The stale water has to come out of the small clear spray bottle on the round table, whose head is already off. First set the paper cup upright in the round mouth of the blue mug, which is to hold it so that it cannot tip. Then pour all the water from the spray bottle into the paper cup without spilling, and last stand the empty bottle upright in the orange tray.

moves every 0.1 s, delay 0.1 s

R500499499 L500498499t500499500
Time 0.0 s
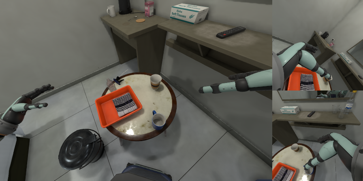C554 R540539279458571556590522538081t513490603i518589604m503590605e604493217 L415559295589505546546490412080t513510603i518411604m503411605e381579184

L505501503500501501500t500494501i500506501m500506500
L512507509500502502500t500489501i500511501m500512500
R501498499 L522513517499503502500t500485501i500512501m500512500
L530518525498504504500t500487500i500511500m500512500e485505537
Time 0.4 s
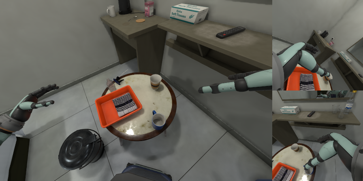C554 R540539279458572556590522538081t513490603i518589604m503590605e604493217 L421563300590507543544491411067t513500605i518421606m503420605e378579190

L534521529498504505500t500489500i500511500m500512500e491518547
L536521530497503506500t500495500i500511500m500511500e499527551
L537521530496501507500t500494500i500504500m500505500e508532552
L537521529495500507500t500499500e514532552
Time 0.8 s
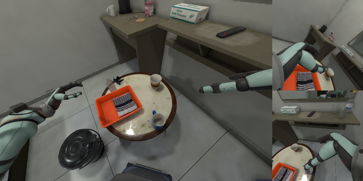C554 R540539279458572556590522538081t513490603i518589604m503590605e604493217 L437574313591516538540491409045t513491605i518433606m503432605e377590211

L536521529495499507500t500490499i500504499m500502499e518529552
L536521530494499508500t500499500i500502500m500502500e522526552
L537521530494498508500t500492499i500506499m500504499e527523551
L538521530494497509500t500502500i500500501m500501500
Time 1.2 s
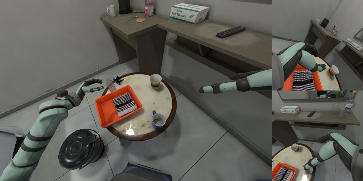C554 R540539279459572556590522538081t513490603i518589604m503590605e604493217 L453584326588529538542488410038t513486604i518435605m503434605e387602233

L537521529493496509500i500499500
L537520529492495509500i500498500
L537521530492494509500
L538521530493494509500
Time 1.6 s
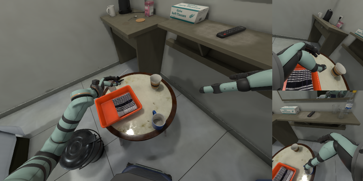C554 R540539278459572556590522538081t513490603i518589604m503590605e604493216 L469595340581544540550484415040t513487604i518435605m503435605e403608252

L538521529493494510500
L538521529492495510500
L538521530492495509500
L538521529493494509500
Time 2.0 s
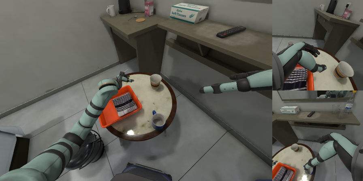C554 R540539278459572556590522538081t513490603i518589604m503590605e603493216 L486606354570559540559483421040t513487604i518434605m503434605e424608267

L538521529493494509500e547485530
L538521529493494509500e546479530
L535519528493495509500
L532517525494496508500
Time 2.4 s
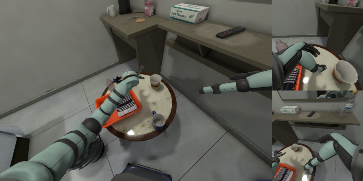C554 R540539278459572556590522538081t513490603i518589604m503590605e603493216 L502616367558572538568484428040t513487604i518434605m503434605e444600279

L526513519495496506500
L518509513496497504500
L510505507498498502500
L504501501499499501500
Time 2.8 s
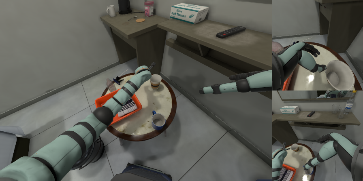C554 R540539278458571556590522538081t513490603i518589604m503590605e603493216 L510621374551578536572484432040t513487604i518434605m503434605e455593284

hold
L500498499
hold
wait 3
L499496498
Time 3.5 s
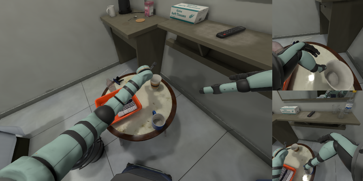C554 R540539278458571556590522538081t513490603i518589604m503590605e603493216 L511622374550578536572484433040t513487604i518434605m503434605e457591285

hold
hold
hold
L502504501
L505511504
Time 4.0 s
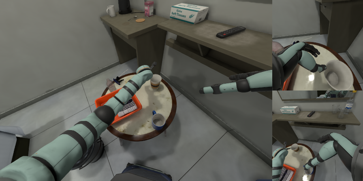C554 R540539278458571556590522538081t513490603i518589604m503590605e603493216 L511622374550578536572484433040t513487604i518434605m503434605e457591285

L508516507
L510519509
L511518508
L510515506
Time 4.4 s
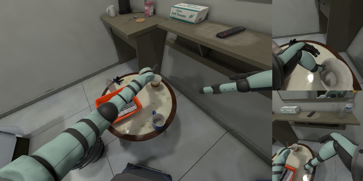C554 R540539278458571556590522538081t513490603i518589604m503590605e603493216 L515630378550579536572484433040t513487604i518434605m503434605e465584287

L507510504
L503504502
hold
hold
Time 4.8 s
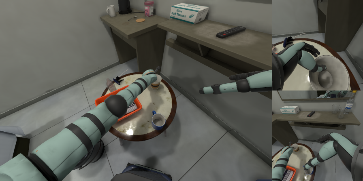C554 R540539278458571556590522538081t513490603i518589604m503590605e603493216 L518635380551578536572484432040t513487604i518434605m503434605e476573288

hold
hold
hold
Lt500497500i500503500m500502500
Lt500495500i500505500m500504500
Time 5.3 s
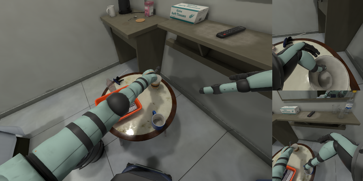C554 R540539278458571556590522538081t513490603i518589604m503590605e603493216 L518635380551578536572484433040t513487604i518434605m503435605e476573288

hold
Lt500496500i500504500m500504500
Lt500496500i500504500m500504500
Li500504500m500504500
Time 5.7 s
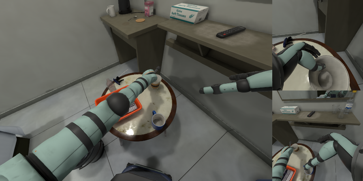C554 R540539278458571556590522538081t513490603i518589604m503590605e603493216 L518635380551578536572484433029t513482604i518440605m504440605e476573288

Lt500496500i500504500m500504500
Lt500496500i500504500m500504500
Lt500496500i500504500m500504500
Lt500496500i500504500m500504500
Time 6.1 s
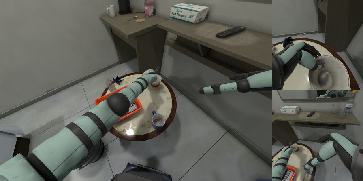C554 R540539278458571556590522538081t513490603i518589604m503590605e603493216 L518635380551578536572484433021t513478604i518444605m504444605e476573288

Lt500496500i500504500m500504500
Lt500496500i500504500m500504500
Lt500496500i500504500m500504500
Lt500496500i500504500m500504500
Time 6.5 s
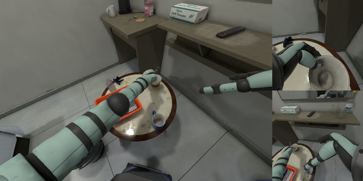C554 R540539278458571556590522538081t513490603i518589604m503590605e603493216 L518635380551578536572484433011t513473604i518450605m504449605e476573288

Lt500496500i500505500m500504500
Lt500496500i500505500m500504500
Lt499496500i500505500m500504500
Lt499496500i500505500m500504500
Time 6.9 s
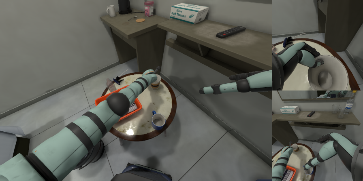C554 R540539278458571556590522538081t513490603i518589604m503590605e603493216 L518635380551578536572484433002t513469604i518455605m504454605e476573288

Lt500495500m500504500
Lt500497499i500503499m500500499
Lt501492497i499505497m500501499
Lt501487494i499508496m500503498
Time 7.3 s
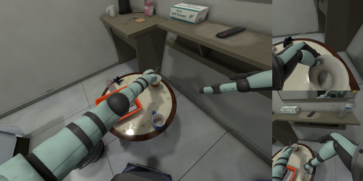C554 R540539278458571556590522538081t513490603i518589604m503590605e603493216 L518635380551578536572484433000t513468605i518457606m504455605e476573288

Lt502486494
Li499509496m500505498
Lt502488496
L499492497
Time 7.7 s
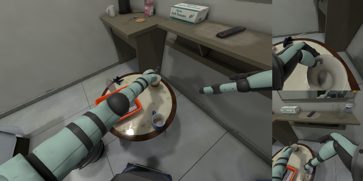C554 R540539278458571556590522538081t513490603i518589604m503590605e603493216 L518635380551578536572484433000t513467604i517457605m503455605e476573288

L498483497
L497471496
L497459496
L499452495e486503504
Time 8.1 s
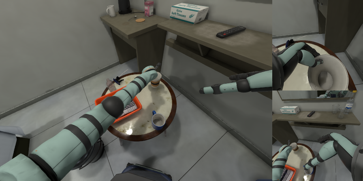C554 R540539278458571556590522538081t513490603i518589604m503590605e603493216 L518624380550579536572484433000t513467604i517457605m503456605e467581288

L500450493500501500500
L500457484500504500500
L500468469500508499500
L498481457500511500500
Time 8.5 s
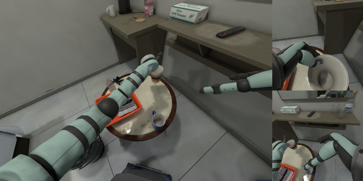C554 R540539278458571556590522538081t513490603i518589604m503590605e603493216 L518606372553578533568484428000t513467604i517457605m503456605e461586287

L498492452500512500500e482532480
L499498450500512500500e483529479
L500500450499512500500e482525481
L500501450499513500500e482522481
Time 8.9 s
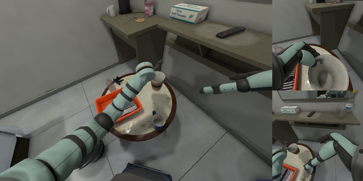C554 R540539278458571556590522538081t513490603i518589604m503590605e603493216 L517604350558578524554485417000t513467604i517457605m503456605e453600278

L499501450499513500500e483520481
L499500450499513500500e483516482
L500501450499513500500e484515482
L500500454499512500500e488513482
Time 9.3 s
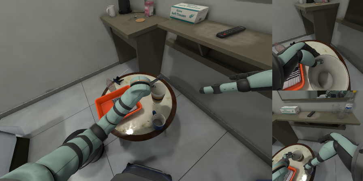C554 R540539278458571556590522538081t513490603i518589604m503590605e603493216 L517605328561578512537485408000t513467604i517457605m503456605e445609269

L499500460499510500500t501487495i500509497m501503498e491511483
L500500467499508500500e493509486
L500500476499507500500
L500500485
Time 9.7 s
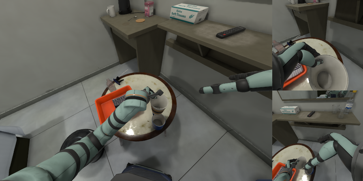C554 R540539279458571556590522538081t513490603i518589604m503590605e603493217 L517606315562578505527485405000t513467604i517457606m504455605e442612264

L500499493500502500500
hold
hold
hold
hold
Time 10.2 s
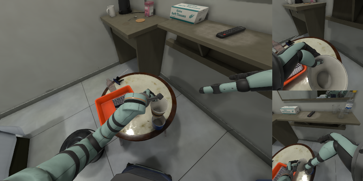C554 R540539279458571556590522538081t513490603i518589604m503590605e603493216 L517606312562578503524485404000t513467604i517457606m504455605e441613262

L501501490500500499500
L502504481500500498500
L501510480500500498500
L501515484500500498500
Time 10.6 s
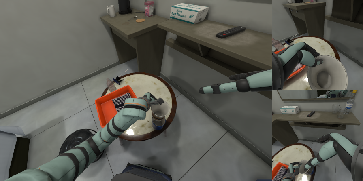C554 R540539278458571556590522538081t513490603i518589604m503590605e603493216 L517609306564577503524484404000t512467604i517457606m504455605e440616257

L501517491e486502494
L500518497e487500499
L499516499e489500499
L499513499e491500499
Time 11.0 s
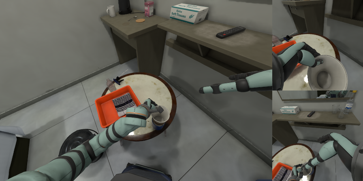C554 R540539279458572556590522538081t513490603i518589604m503590605e603493217 L518617304564576503524484404000t512467604i517457606m504455605e435617255

L499511499
L499510499
L500505499
hold
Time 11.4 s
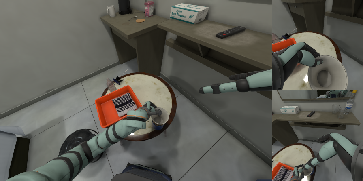C554 R540539279458571556590522538081t513490603i518589604m503590605e603493217 L518621304564576503523484404000t512467604i517457606m504455605e432617254

L500499499
hold
Lt502490497i500507497m500503499
Lt501497499i500502499m500501500
L500498499t500501500i500499500m500499500
L500497499t500501500m500499500
Lt500502500i500498500m500498500
L500497500t500502500i500498500m500497500
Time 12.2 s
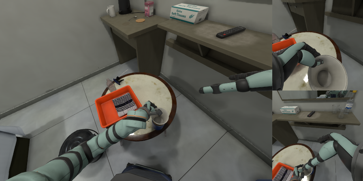C554 R540539279458571556590522538081t513490603i518589604m503590605e603493217 L518621304565576503523484404002t513469605i518455606m504453605e433617254

L499496500t500506500i500492500m500494500
L498493499t500511500i500487500m500489500
L497488499t500516500i500483500m500485500
L496480499t500518500i500481500m500484500
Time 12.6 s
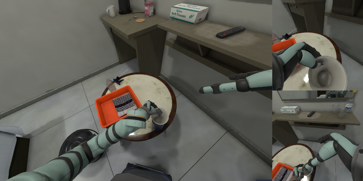C554 R540539279458571556590522538081t513490603i518589604m503590605e603493216 L517619304565576503523484404017t513476605i518447606m504446605e433617254

L493474500t500519500i500481500m500482500e507499505
L486473503501497500500t500519500i500481500m500480500e505499505
L477476508502493500500t500518499i500482499m500480500e500500501
L466488515503488500500t500516498i500485498m500483500e488500496
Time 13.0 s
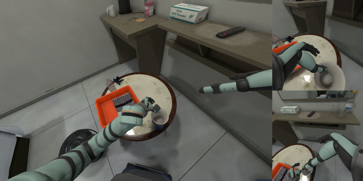C554 R540539278458571556590522538081t513490603i518589604m503590605e603493216 L512609305565576506527485405062t513498605i518423606m504424605e435617255

L459501520504484499500e476500493
R499499499 L456508522505483499500i500495499e471500491
L456509522505483500500e473499490
L456508522505483500500e476498491
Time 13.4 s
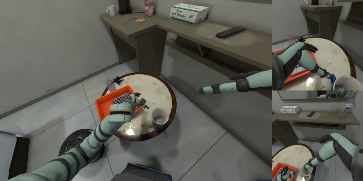C554 R540539279458571556590522538081t513490603i518589604m503590605e604493216 L494610315562574525548490413080t513510603i518411604m504410605e424616251

L456507522505483499500e478497491
L456508522505482499500e481497492
L457508522505482500500e484496493
L457508522505483500500e487497495
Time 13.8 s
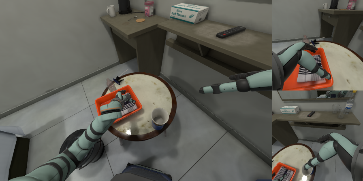C554 R540539279458571556590522538081t513490603i518589604m503590605e604493216 L477613325555572543566494426080t513511603i518411604m504410605e416616247

L457508522505483499500e490497496
L457509522504482499500e493498498
L457508523505482500500e495498501
L457508523505483500500e497498503
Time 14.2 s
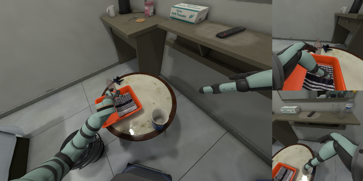C554 R540539279458571556590522538081t513490603i518589604m503590605e604493217 L455618337540567562585498448080t513511603i518411604m504410605e410614245

L458508522504483499500e501499504
L462507520504484499500e509503503
L467506517504486500500e512504503
L475505514503489500500e510502505
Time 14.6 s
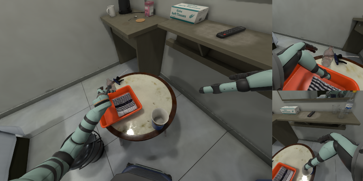C554 R540539278458572556590522538081t513490603i518589604m503590605e604493216 L437621347524562574595499470080t513511603i518411604m504410605e412614246

L482503510502492500500e510502505
L491501504
L498499500501498500500
hold
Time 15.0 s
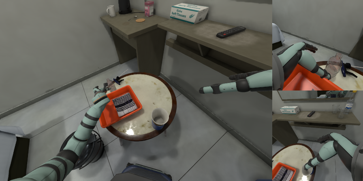C554 R540539278458572556590522538081t513490603i518589604m503590605e604493216 L430623351517560578598499479080t513511603i518411604m504410605e414615247

L500498500
L500499501
L501503505
L503509512
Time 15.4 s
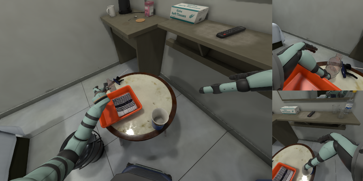C554 R540539278458571556590522538081t513490603i518589604m503590605e604493216 L430623352517560578598500480080t513511603i518411604m504410605e415615248

L504514519
L504518523
L504519524e516497519
L504518524
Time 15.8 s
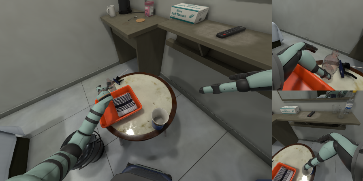C554 R540539279458572556590522538081t513490603i518589604m503590605e604493216 L431630360516560578598500480080t513511603i518411604m504410605e417614253

L505515521
L504513518
L503509513
L502505508
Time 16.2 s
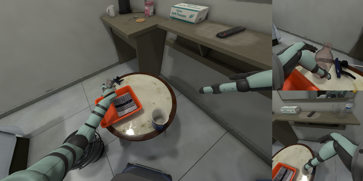C554 R540539278458572556590522538081t513490603i518589604m503590605e604493216 L433639370516560578598500480080t513511603i518411604m504410605e424611262

L501501504
hold
L500498499
hold
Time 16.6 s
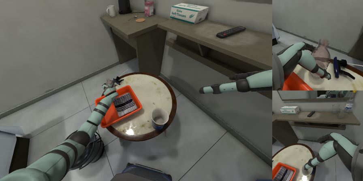C554 R540539278458572556590522538081t513490603i518589604m503590605e604493216 L434640372517560578598500480080t513511603i518411604m504410605e425611263

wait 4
L501499500
hold
L500498499
hold
Lt500490502i500505501m500505500
hold
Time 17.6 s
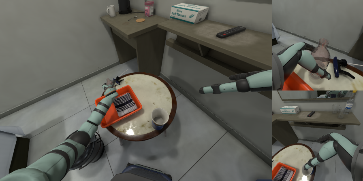C554 R540539278458571556590522538081t513490603i518589604m503590605e604493216 L434640372517560578598500480080t513509603i518412605m504411605e425611263

Lt500491501i500505501
Lt500494500i500506500m500505500
Lm500505500
Lt500495500i500505500
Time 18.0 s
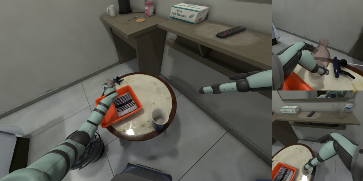C554 R540539278458572556590522538081t513490603i518589604m503590605e604493216 L434640372517560578598500480069t513500604i518419605m504416605e425611263

Lt500494500i500505500m500505500
Lt500494500i500505500m500505500
Lt500499500i500505500m500505500
Lt500501500i500505500m499505500
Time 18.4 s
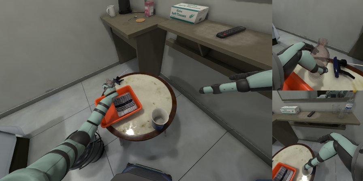C554 R540539278458572556590522538081t513490603i518589604m503590605e604493216 L434640372517560578598500480058t513495604i518425605m504423605e425611263

Li500499500m499505500
Li500499500m500505500
Lm500505500
Lt501487500i500509500m500503500
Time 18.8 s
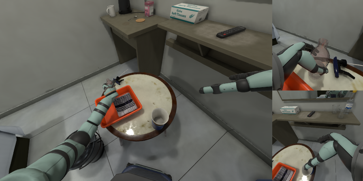C554 R540539278458572556590522538081t513490603i518589604m503590605e604493216 L434640372517560578598500480058t513497604i518425605m503427605e425611263

Lt501473497i499518499m500507499
Lt502463493i499524497m500511498
hold
Lt502464491i499523496m501514497
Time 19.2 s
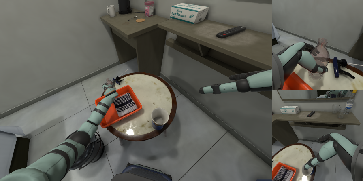C554 R540539278458571556590522538081t513490603i518589604m503590605e603493216 L434640372517560578598500480053t513493605i518428605m503427605e425611263

hold
hold
Lt502465492
L500492499
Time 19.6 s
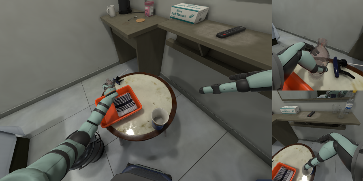C554 R540539278458572556590522538081t513490603i518589604m503590605e604493216 L434640372517560578598500480052t513493604i518429605m503428605e425611263

L500482499
L500471499
L500461499e497496505
L503456496500502502500
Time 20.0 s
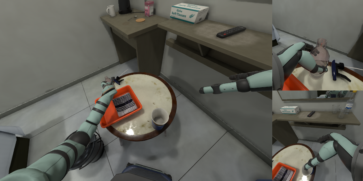C554 R540539278458572556590522538081t513490603i518589604m503590605e604493216 L434629372517560578598499480052t513494605i518429605m503428605e424610263

L507456492500504503500
L514464486500507505500
L523475478500511509500e495504491
L528486472500513511500e491505486
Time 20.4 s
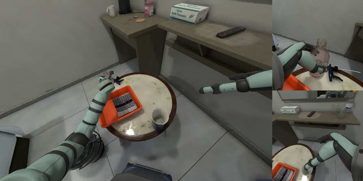C554 R540539278458572556590522538081t513490603i518589604m503590605e604493216 L440614366520562576595508469052t513494605i518429605m503428605e423611261

L529495470500514511500e490505484
L529499470500514511500e490505484
L530500470500515511500e490504486
L530500470500515511500e490502488
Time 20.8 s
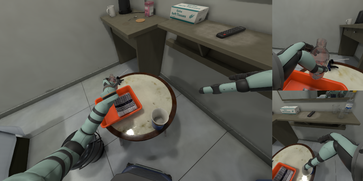C554 R540539278458572556590522538081t513490603i518589604m503590605e604493216 L452613354524565572585522452052t513494605i518429605m503428605e419613255

L530500470500515511500e491501490
L530500470499515511500e492500492
L530500469499515511500e493499495
L530500469500515511500e494499496
